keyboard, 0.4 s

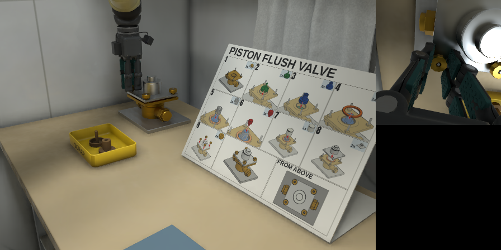R -174 326 1127, 0 100 0, 44 0 -90, 22. Camera 437, 0 38 92, 100 0 0

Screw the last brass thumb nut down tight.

> s1 e37 x4
